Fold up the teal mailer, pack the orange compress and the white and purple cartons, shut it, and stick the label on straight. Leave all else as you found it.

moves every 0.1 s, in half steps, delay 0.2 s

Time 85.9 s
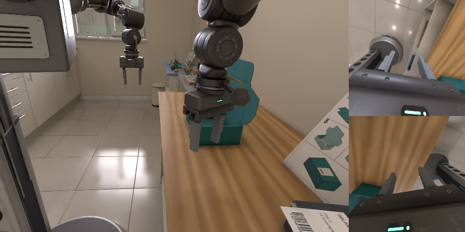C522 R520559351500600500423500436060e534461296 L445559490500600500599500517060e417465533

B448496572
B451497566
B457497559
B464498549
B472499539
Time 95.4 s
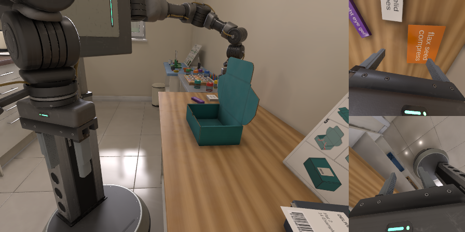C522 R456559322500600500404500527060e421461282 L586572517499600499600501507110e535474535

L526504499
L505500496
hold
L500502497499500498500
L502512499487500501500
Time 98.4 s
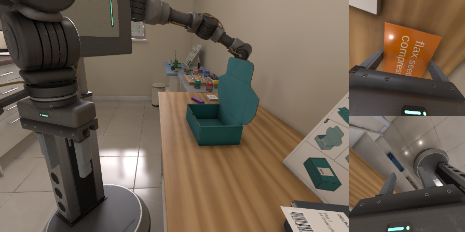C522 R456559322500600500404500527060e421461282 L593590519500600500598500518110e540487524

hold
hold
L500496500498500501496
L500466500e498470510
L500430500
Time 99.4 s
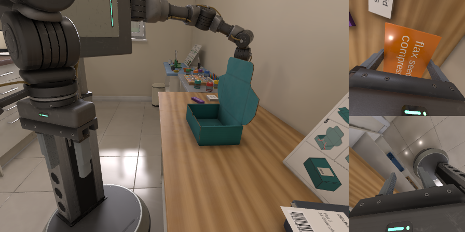C522 R456559322500600500404500528060e421461282 L588570517500600500598500518108e535475535

L384488474
L380494472498502501500
L383494472
L383494472
L383496472498502501500
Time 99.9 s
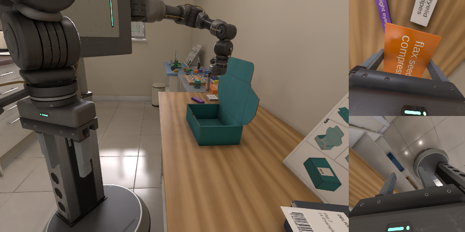C522 R456559322500600500404500527060e421461282 L561567512501600501599499516108e523474550

L389496461
L398494443
L423492418500502503500e554492455
L452494396e585486418
L478494384e598486390
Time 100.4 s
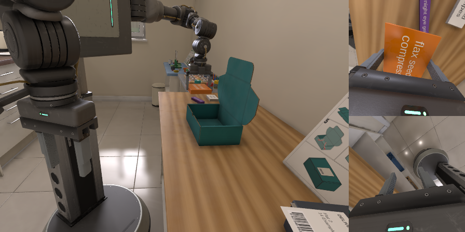C522 R456559322500600500404500527060e421461282 L533565500501600500599499515108e517476555

L493496379e594488373
L505498384498502501500
L513498388
L520500392
L528500396500500500500
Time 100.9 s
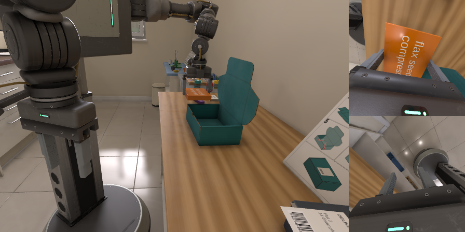C522 R456559322500600500404500527060e421461282 L530564470500600500599500514108e540473527

L534502402
L536504402e522496407
L538504403e515498407
L536502410e510500417
L521500442e506498449
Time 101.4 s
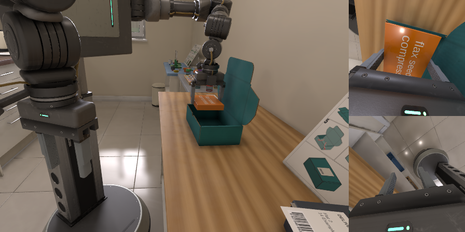C522 R456559322500600500404500527060e421461282 L540565440500600501599500514108e551472494

hold
hold
L500500506
L501506502
L502534499
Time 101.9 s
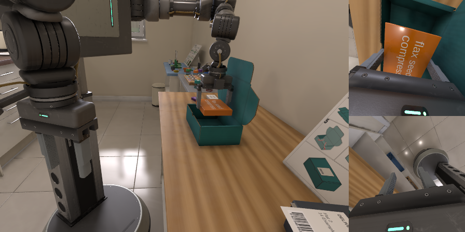C522 R456559322500600500404500527060e421461282 L542565433500600500599500514108e551472487

L499564498
L498584501
L500586503
L501572502e496542493
L500552500499500498510
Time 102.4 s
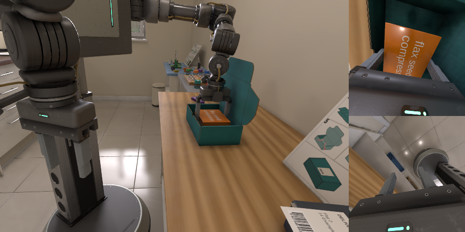C522 R456559322500600500404500527060e421461282 L542582433500600501599500514108e551484485

L499528498
L497500500
L500452500
L500410503
L495394512
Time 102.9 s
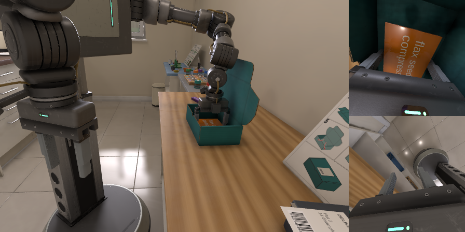C522 R456559322500600500404500527060e421461282 L543585433500600500599500514110e551485485

L485400529e502432538
L469434564e496452565
L456470599e488478593
L452490619e480492608
L456496620501500502496e471504613
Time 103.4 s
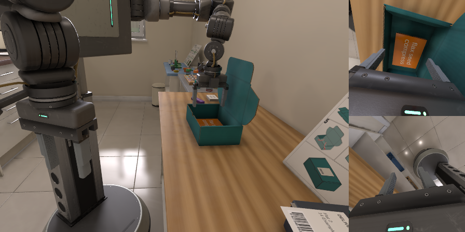C522 R456559322500600500404500527060e421461282 L538565442501600500599499514110e551473494

L466504622e461512622
L479510625501502502500e444512634
L493514623501502502496e430512636
L507518621500502500500e416514626
L524518622500502500496e410506616
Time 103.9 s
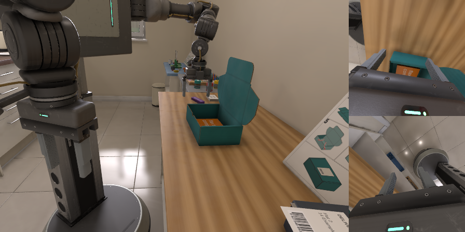C522 R456559322500600500404500527060e421461282 L529566475500600500599500513102e541473526

L542516618
L558512609500502500496
L567510604502502499500
L571510603502502499496
L572508601
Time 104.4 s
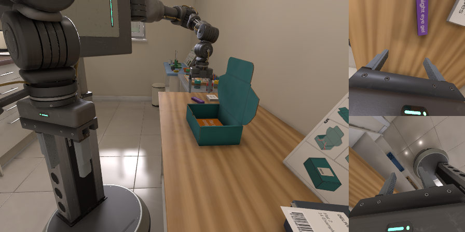C522 R456559322500600500404500527060e421461282 L539570506500600499599501511094e517476555

L575508602502500499496
L575510602
L575510602502502499496
L569508594
L544504557502502499496
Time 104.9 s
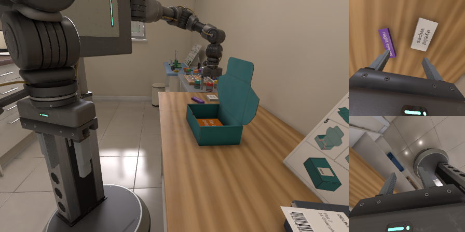C522 R456559322500600500404500527060e421461282 L560573537500600499599500511082e511476560

hold
L503498497502500499496
hold
L500500497500500500496
L502500499
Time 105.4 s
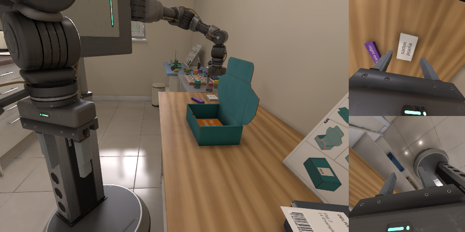C522 R456559322500600500404500527060e421461282 L565573544500600500599500510074e513477558

L500524500
L497562500
L494582500
L497572500
L499546498502500499497e518506484
